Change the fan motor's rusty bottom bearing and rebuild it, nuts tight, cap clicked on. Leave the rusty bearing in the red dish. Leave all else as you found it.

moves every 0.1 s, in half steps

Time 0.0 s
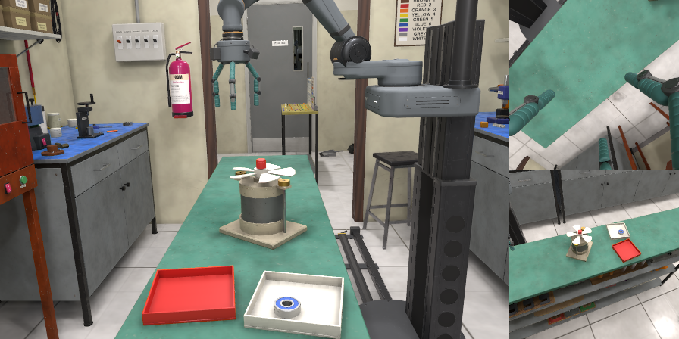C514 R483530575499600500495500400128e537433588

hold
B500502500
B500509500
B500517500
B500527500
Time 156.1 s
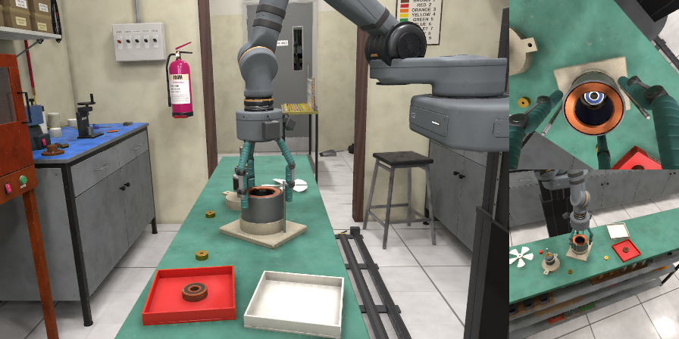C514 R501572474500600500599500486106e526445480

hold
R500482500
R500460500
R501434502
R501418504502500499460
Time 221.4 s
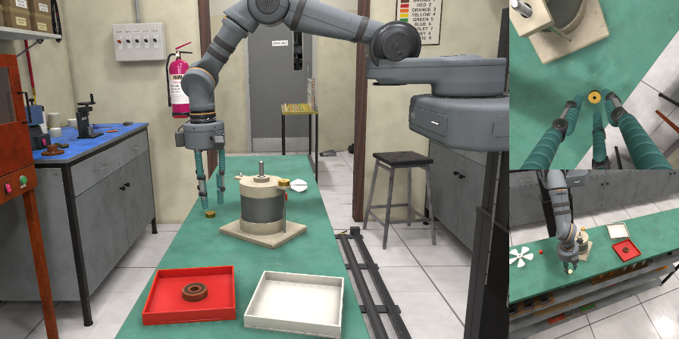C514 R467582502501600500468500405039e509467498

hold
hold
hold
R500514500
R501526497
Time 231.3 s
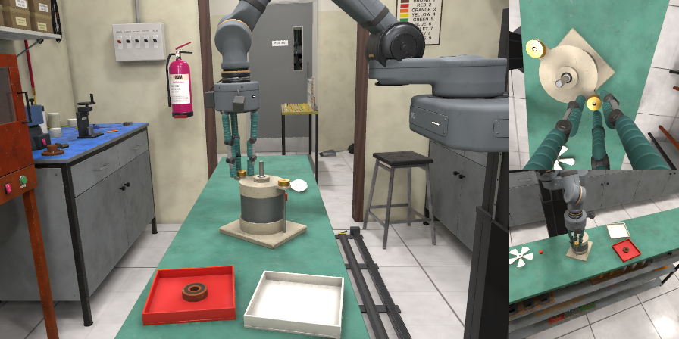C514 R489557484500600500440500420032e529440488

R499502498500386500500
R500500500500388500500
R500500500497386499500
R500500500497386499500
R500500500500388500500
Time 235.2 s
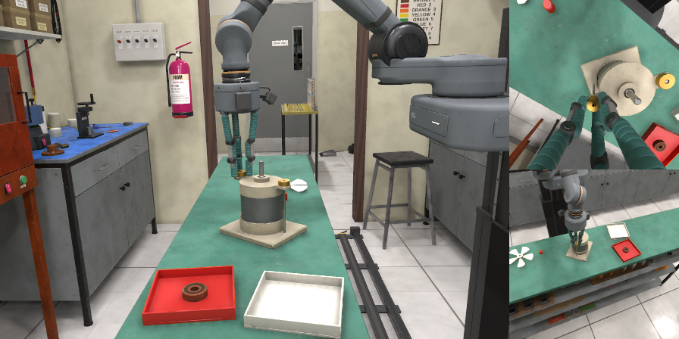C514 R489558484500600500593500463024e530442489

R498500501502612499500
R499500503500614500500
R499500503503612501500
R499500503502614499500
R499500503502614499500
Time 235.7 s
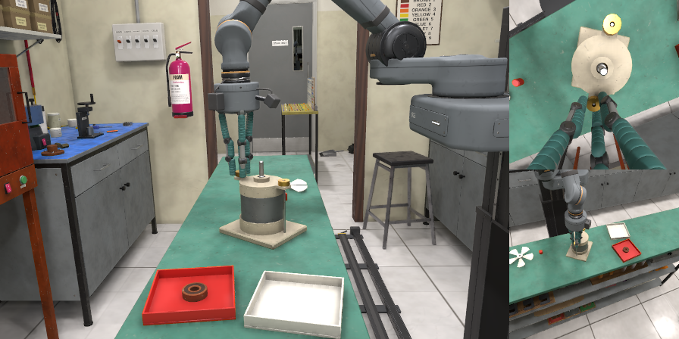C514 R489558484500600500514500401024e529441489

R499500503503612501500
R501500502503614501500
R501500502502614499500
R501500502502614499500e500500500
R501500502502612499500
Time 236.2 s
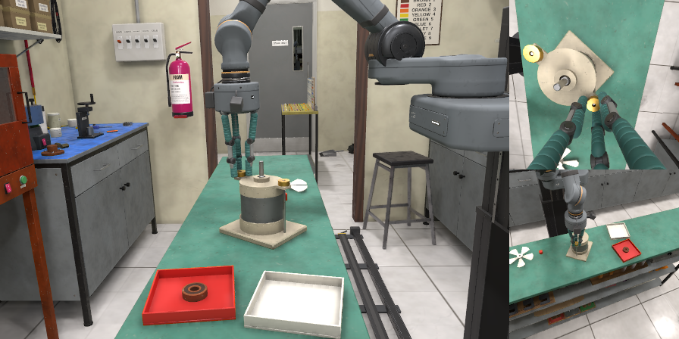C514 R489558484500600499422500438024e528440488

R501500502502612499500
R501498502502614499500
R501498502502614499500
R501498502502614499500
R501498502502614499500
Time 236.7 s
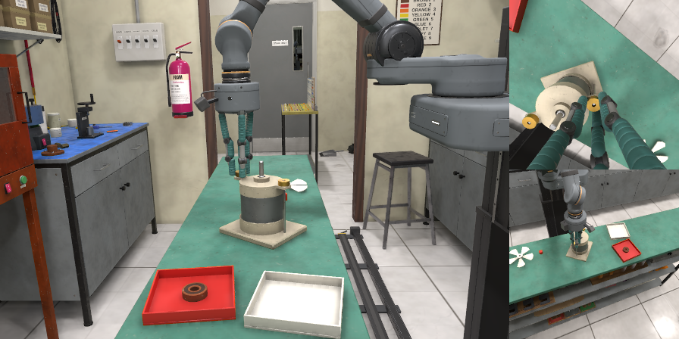C514 R489558484500600499407500537024e528439487

R500498500502614499500
R500498500502612499500
R500498500502602499500
R500498500501586497510
R500498500501548497508
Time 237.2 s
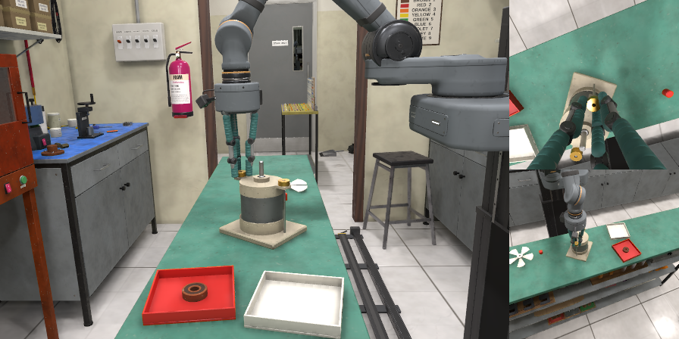C514 R489558484500600499471501596026e527438486

R500498500502504499500
R502500499500462500500
R502500499500430500500
R500500500500406500500
R500502500500394500500
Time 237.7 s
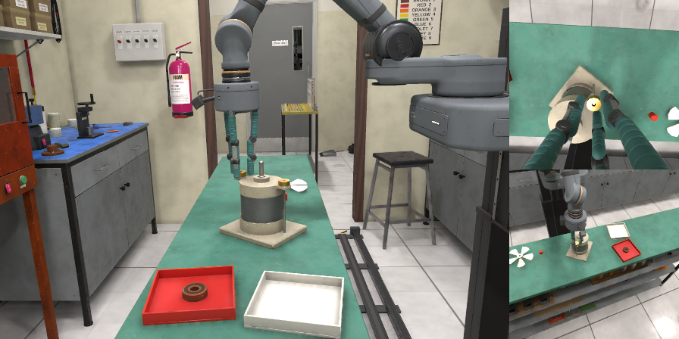C514 R489557484500600500426500567032e527438486

R500502500499388498500e505508509
R500500500499386498500
R501498502498388501500
R500500500498386501500
R500500500498386501500
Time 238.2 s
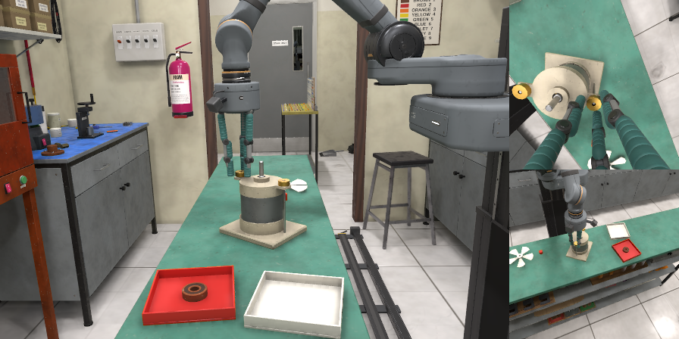C514 R489558484500600500405500469032e528440487

R500500500497388499500
R500500500499388498500
R500500500500386500500
R500500500498388501500
R500500500498388501500
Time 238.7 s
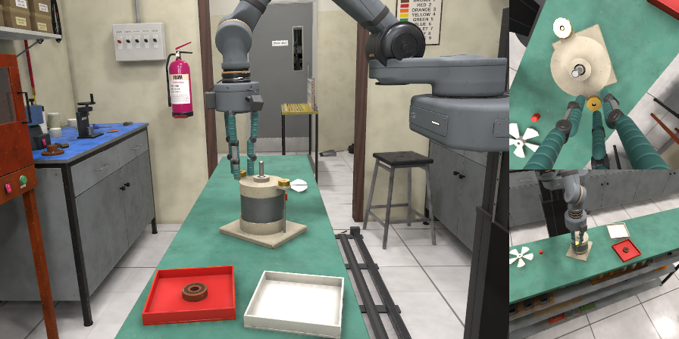C514 R489557484500600500478500402032e529440488

R500500500499386498500
R500500500499386498500
R500500500500388500500
R500500500498388501500
R500500500498388501500
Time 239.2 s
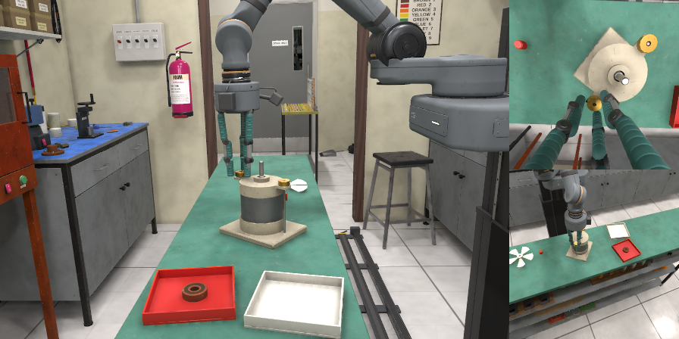C514 R489557484500600500574500432032e529441489

R500500500500386500500
R500500500500386500500
R500500500499386498500e504506505
R500500500499386498500
R501500502500388500500
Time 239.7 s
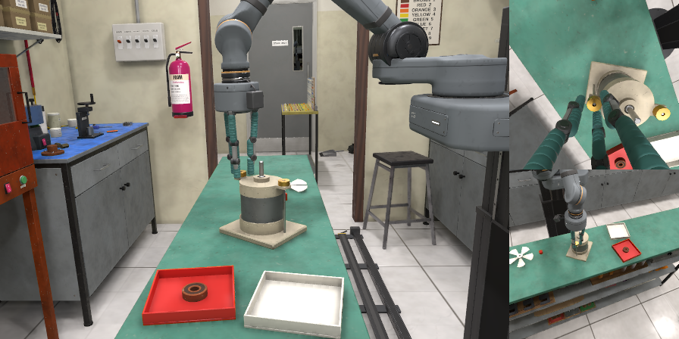C514 R489557484500600500595500530032e530442490

R500500500498388501500
R500500500498390501500
R500500500500400500500
R500500500500416500500
R500500500500450500500
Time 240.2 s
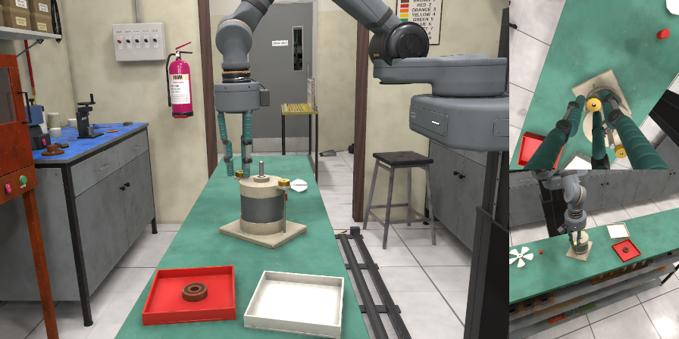C514 R489558484500600500537500593032e531442490

R500500500500482500500
hold
R500500500500500500488
hold
hold
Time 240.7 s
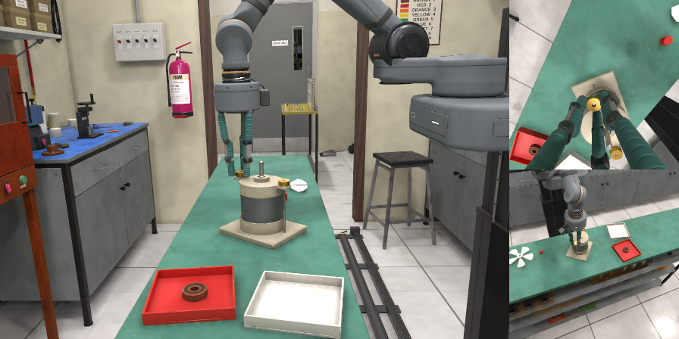C514 R489558484500600500533500594025e531442490

hold
hold
R500500500
R500500500500502500495
hold
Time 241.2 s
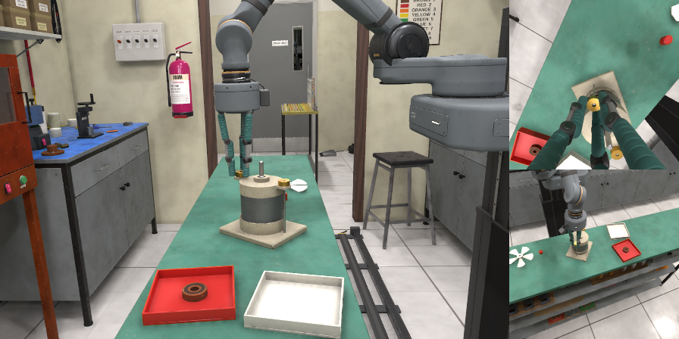C514 R489558484500600500534500594024e531442490

hold
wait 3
R500500500500536500500
R500500500500574500500
R500500500500598500500
R500500500502606499500
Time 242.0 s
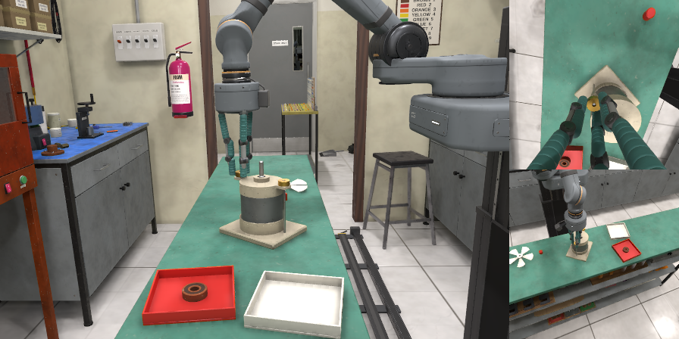C514 R489558484500600500572500569024e530442490

R500500500502612499500e502502499
R500500500500614500500
R500500500500614500500
R500500500500612500500
R498500501502612499500
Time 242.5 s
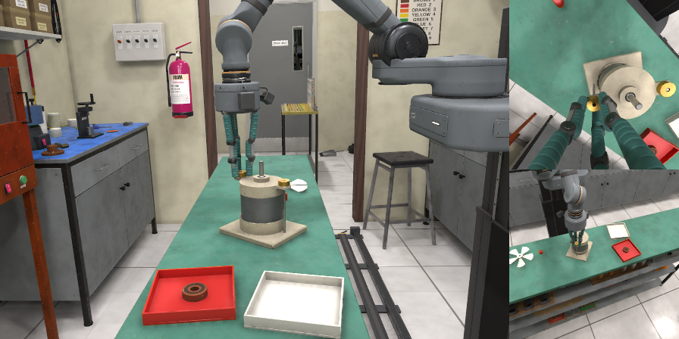C514 R489558484500600500596500473024e530442490

R498500501502612499500
R498500501502612499500
R498500501503614501500
R498500501503614501500
R498500501502614499500
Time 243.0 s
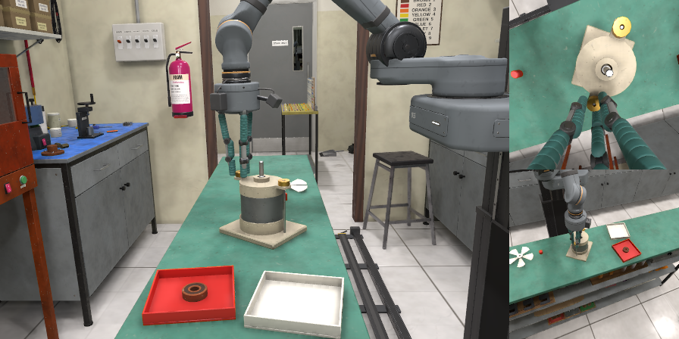C514 R489558484500600500525500403024e529441489

R498500501502612499500
R499500503502612499500
R499498503502614499500
R499498503502614499500
R501498502502614499500e503500501
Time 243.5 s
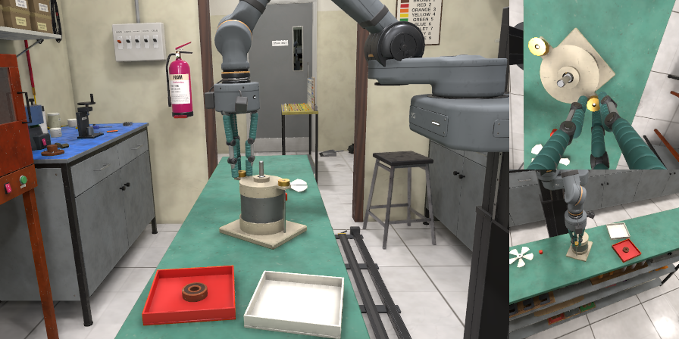C514 R489558484500600500429500430024e528440488

R501498502503612501500
R501498502503612501500
R501498502502614499500
R501498502502614499500
R501498502502612499500
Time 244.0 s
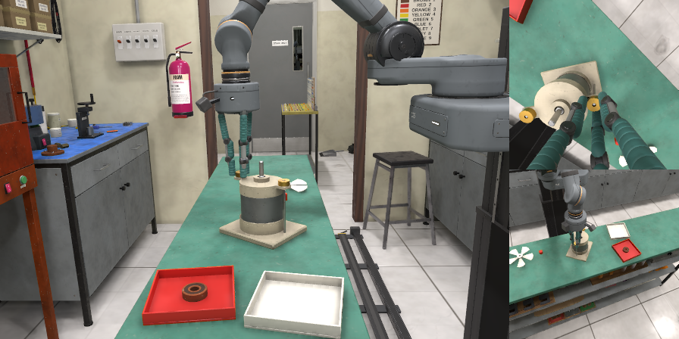C514 R489558484500600499403500526024e528440487

R501498502502612499500
R501498502502612499500
R500498500502604499500
R500498500502588499510
R500498500502546499508
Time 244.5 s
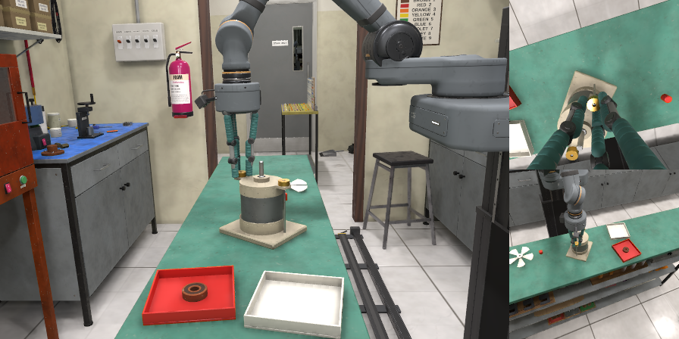C514 R489558484499600499466501594025e527438486

R500498500501504497500
R502500499501462497500
R502502499500430500500
R502502499500406500500
R501500502500392500500
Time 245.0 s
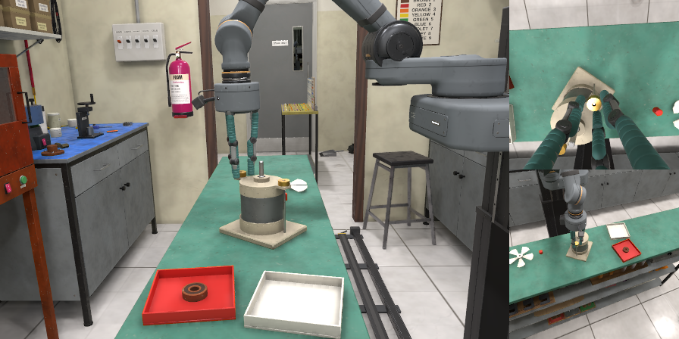C514 R489558484500600500433500574032e527439486

R500500500500388500500
R500500500498388501500
R500500500497386499500
R500500500499386498500
R500500500500386500500
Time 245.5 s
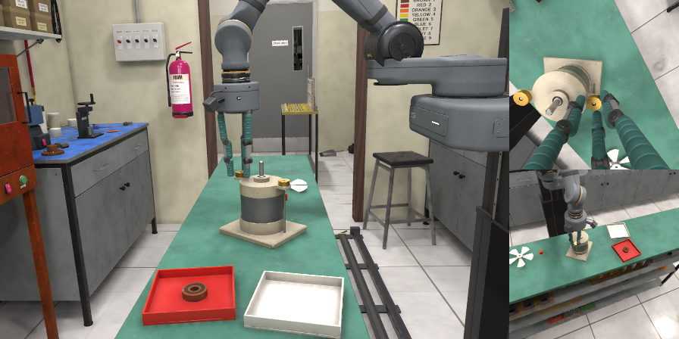C514 R489558484500600500402500479032e528440487

R498500501498388501500
R500500500498388501500
R500500500498386501500e505508509
R500500500499388498500
R501500502499388498500
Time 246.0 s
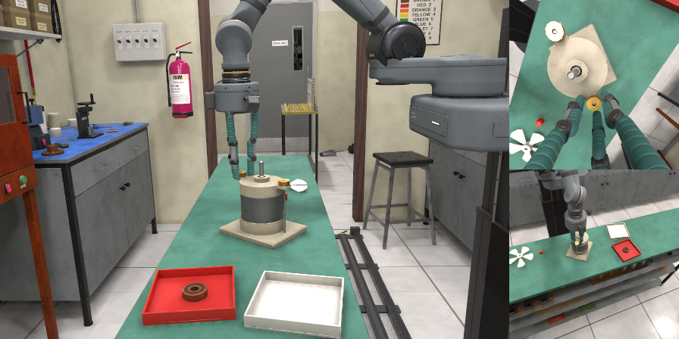C514 R489558484500600500469500405032e529441488

R500500500498386501500
R500500500498386501500
R500498500500386500500
R500500500500386500500
R499500498499388498500
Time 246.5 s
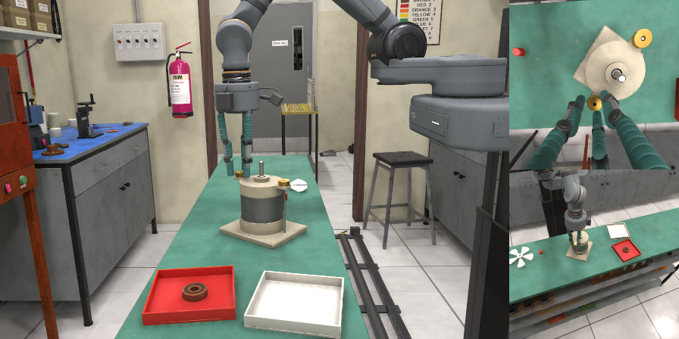C514 R489558484500600500567500426032e530441489

R500500500499388498500
R500500500500388500500
R500500500498386501500
R500500500499388498500
R500500500499388498500
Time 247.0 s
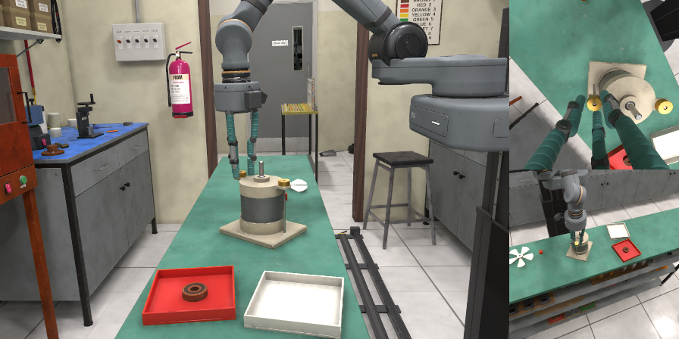C514 R489557484500600500598500521032e530442489

R500502500498388501500
R500500500498390501500
R500500500500398500500
R500500500500416500500e506506505
R500500500500450500500
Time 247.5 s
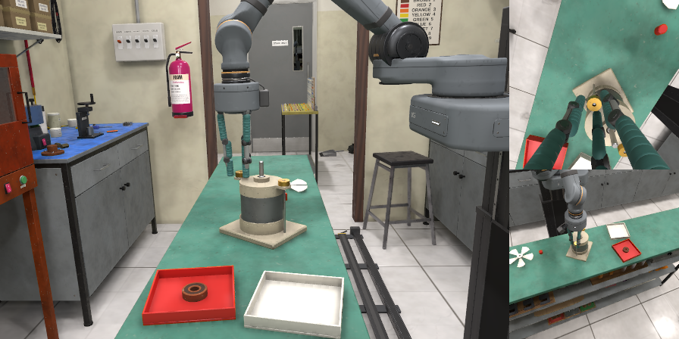C514 R489558484500600500541500591032e531443490

hold
hold
R500500500500500500488
R500500500
hold
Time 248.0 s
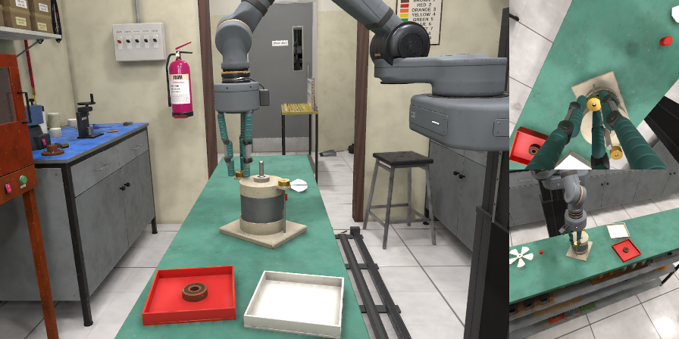C514 R489557484500600500533500594025e531443490

hold
hold
hold
R500500500500500500504
hold
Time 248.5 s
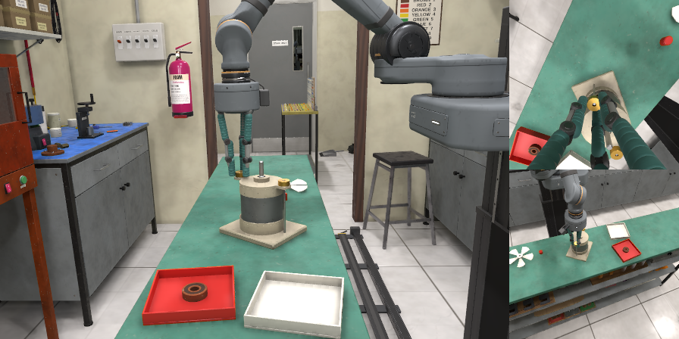C514 R489558484500600500533500594024e531443490

hold
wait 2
R500500500500538500500
R500500500500576500500
R500500500500598500500
R500500500500608500500
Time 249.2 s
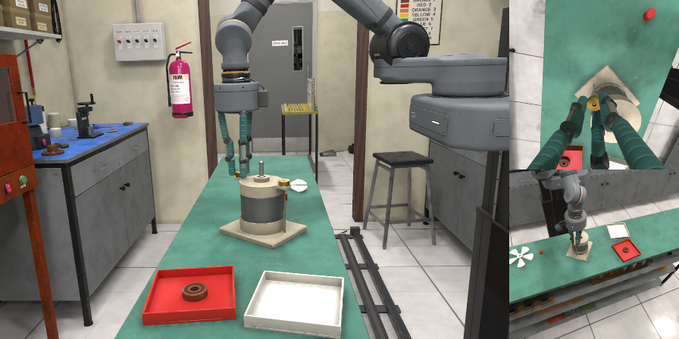C514 R489558484500600500572500570024e531442490

R500500500502612499500
R500500500502614499500
R500500500502614499500
R500500500500612500500
R500500500502612499500
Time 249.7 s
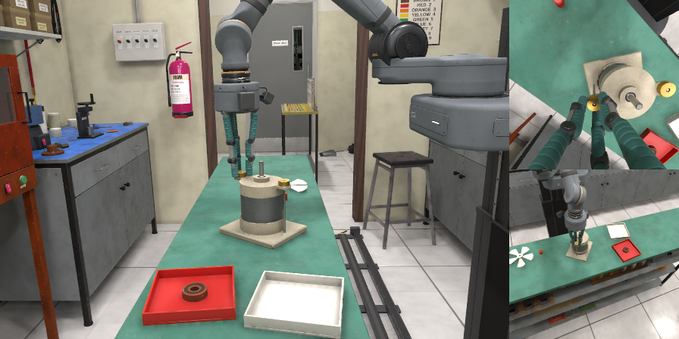C514 R489558484500600500596500474024e530442490

R500500500502614499500
R500500500503614501500
R500500500503614501500
R500500500502612499500
R498500501500612500500e498502501
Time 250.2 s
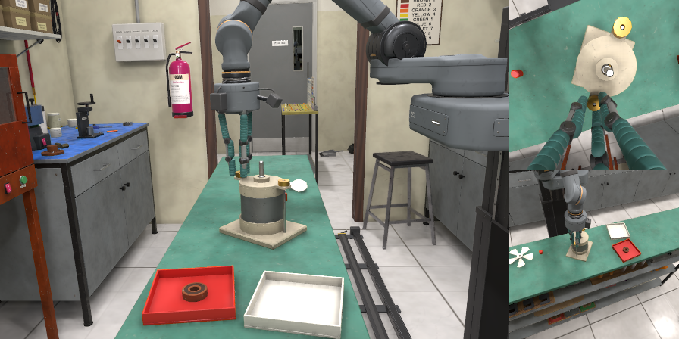C514 R489558484500600500526500403024e529441489

R498500501502614499500
R498500501502614499500
R498500501502614499500
R498500501502614499500
R498500501502612499500
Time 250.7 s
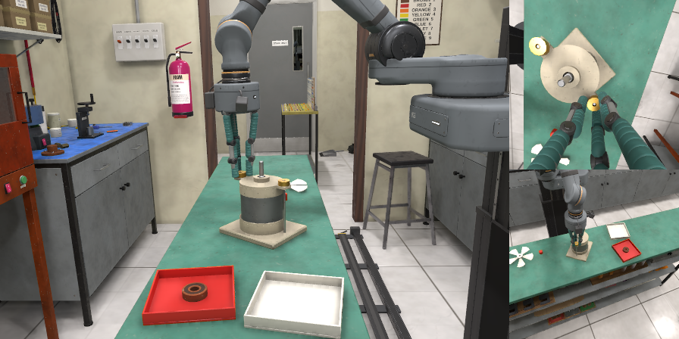C514 R489558484500600499429500429024e528440488

R499500503503612501500
R499500503502612499500
R499500503502614499500
R501500502502614499500e499500498
R501500502502612499500
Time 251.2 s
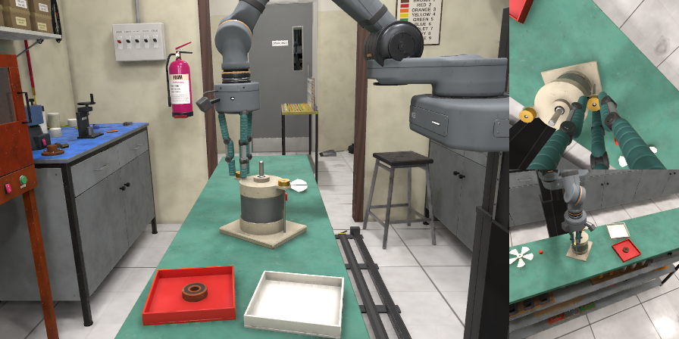C514 R489558484500600499403500526024e528439487

R501500502502614499500
R501500502502612499500
R501500502504602499500
R501500502503588497510
R501500502501550497508
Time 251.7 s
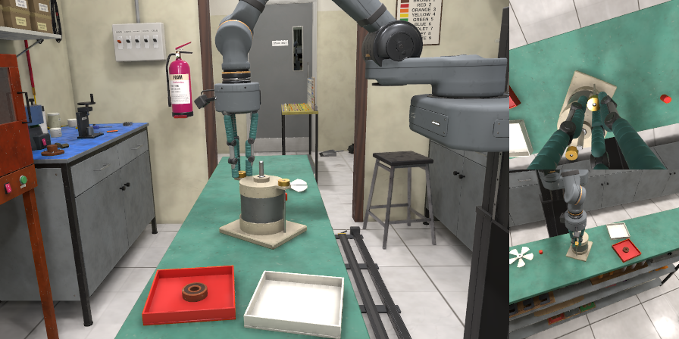C514 R489558484500600500465500594024e527439486

R501500502502506499500
R502500499500470500500
R501500497500446500500
R499500498500422500500
R500500500500404500500
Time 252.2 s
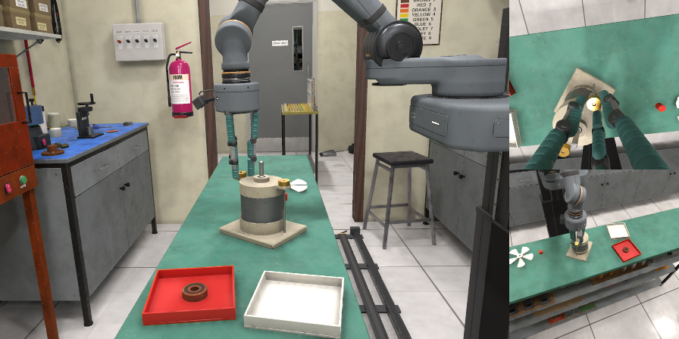C514 R489558484500600500439500579032e527439486

R501500502500396500500
R500500500498394501500
R500500500498392501500
R500500500500392500500
R500500500500392500500e505510509
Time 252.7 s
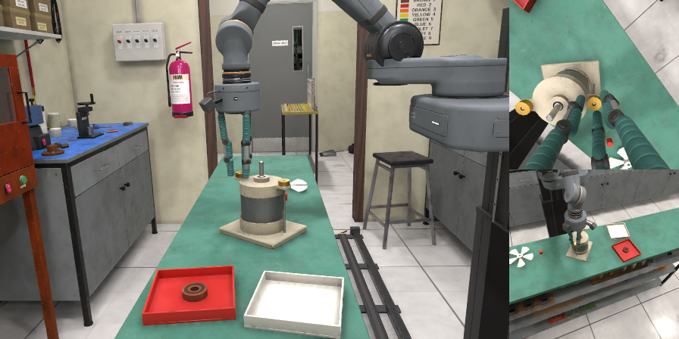C514 R489558484500600500400500493032e528439487

R500500500499394498500
R501500502497394499500
R500500500497394499500
R499500498498392501500
R499500498500392500500
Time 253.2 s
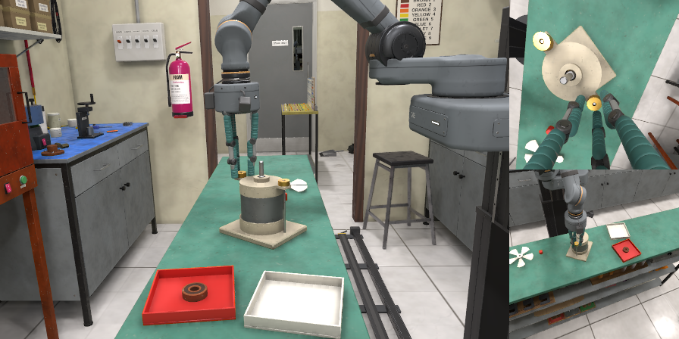C514 R489558484500600500451500413032e529441488

R501500502500394500500
R500500500498394501500
R500500500497394499500
R500500500499396498500
R498500501500412500500
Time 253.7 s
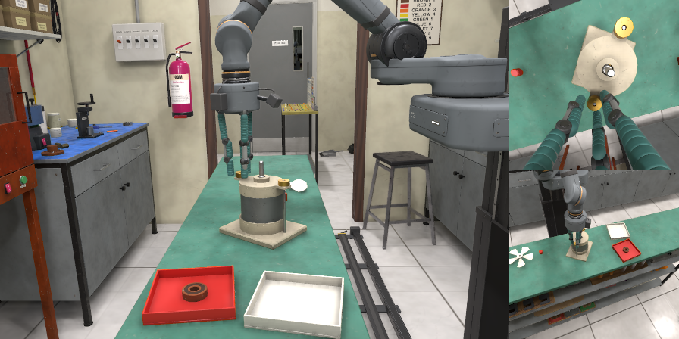C514 R489558484500600500546500411032e529441489

R500500500500436500500
R500500500500464500500
hold
hold
R500500500500500500485
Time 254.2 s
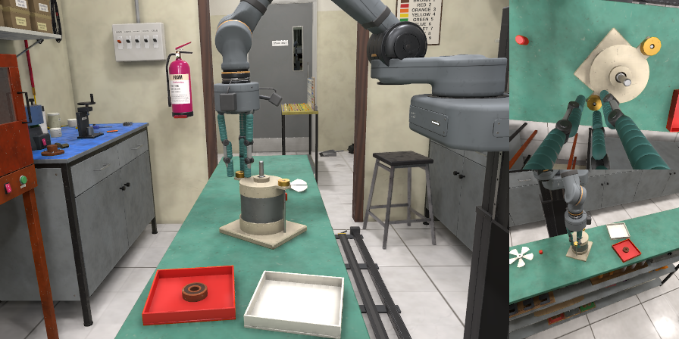C514 R489558484500600500570500429032e530441489

hold
hold
hold
hold
hold
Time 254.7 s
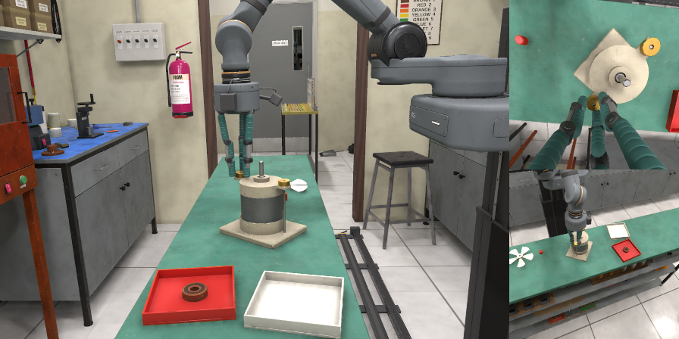C514 R489558484500600500571500429024e530441489

R501500502500500500490
hold
hold
hold
hold
hold
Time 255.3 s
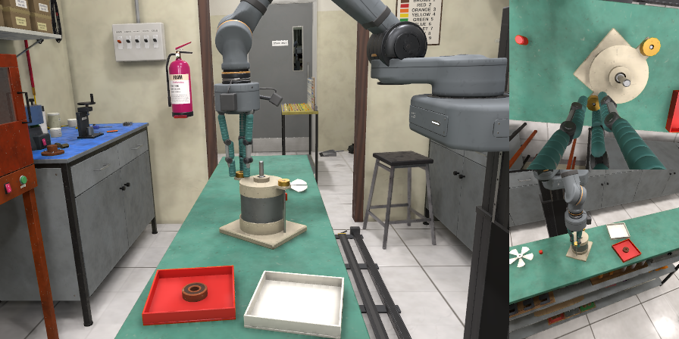C514 R489558484500600500571500429023e530441489

R501500502500526500500
R501500502500556500500
R501500502500584500500
R501500502500602500500
R501500502502610499500
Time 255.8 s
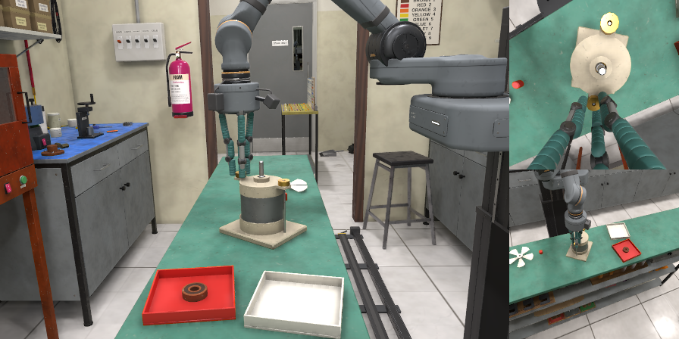C514 R489558484500600500512500401023e529441489

R501500502502610499500
R501500502502612499500e500502500
R501500502502612499500
R501500502502612499500
R501500502502614499500
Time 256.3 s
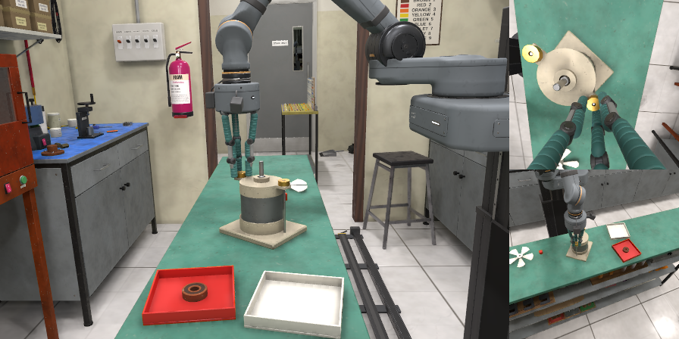C514 R489558484499600499421499438023e529440488

R501500502502614499500
R500500500502614499500
R500500500501614497500
R500500500501614497500
R500500500501614497500
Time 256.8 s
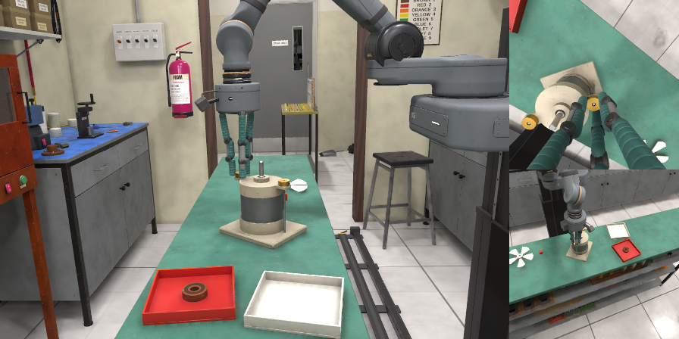C514 R489558484499600499407499537023e528439487

R500500500501610497500
R500500500501592497500
R500500500501572497500
R500500500501544497500
hold
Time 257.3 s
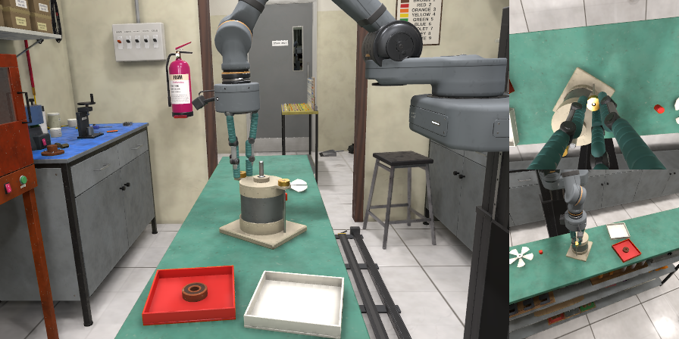C514 R489558484500600500444500583023e527439486

R500500500500508500500
hold
hold
R500500500500504500513
hold
hold
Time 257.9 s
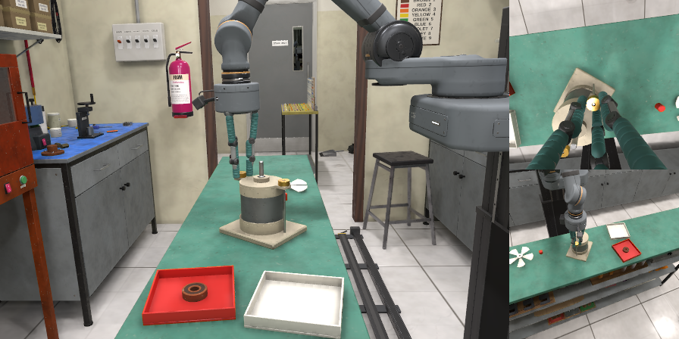C514 R489558484500600500446500584029e527439486

hold
hold
hold
R500480500
R501462502500500500508
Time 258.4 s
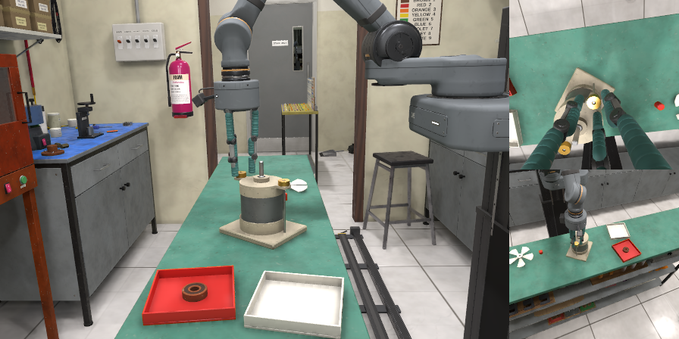C514 R489555484500600500447500585036e528438486

R504458511500502500500
R511466528500506500500
R522484556500512500500
R532504582500516500500e524496557
R538520595500520500500
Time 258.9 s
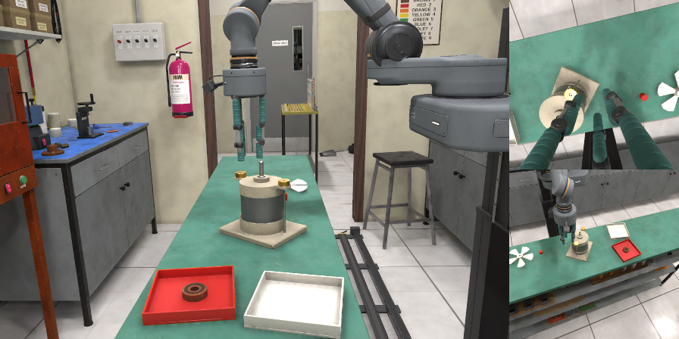C514 R494551498500600500455499589044e535434493

R542530600499522498500
R539536599499522498500
R539538597500522500500
R539540597500524500500
R539542597500524500500
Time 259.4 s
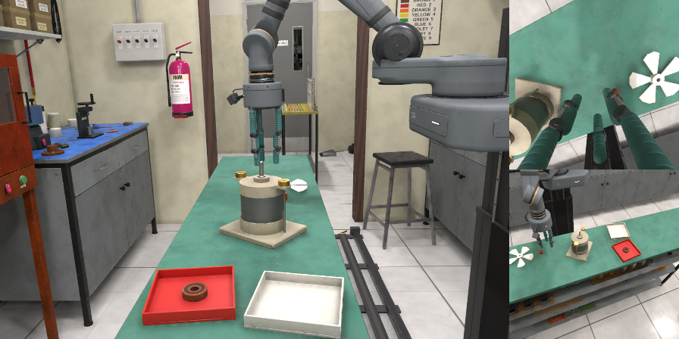C514 R505561524500600499475501597044e536438511

R537544597503524501500
R538546595503524501500
R538548595500524500500
R538548593500522500500
R535548592502520499500
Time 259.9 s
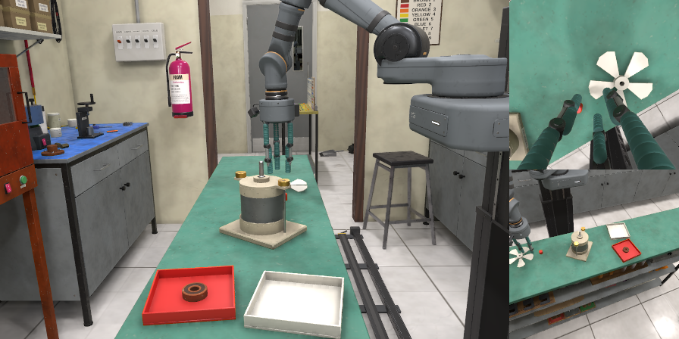C514 R515574550500600499496501600044e538447532

R533548584502518499500
R525540566503514501500
R518530545503508501500
R509514520
R502504506
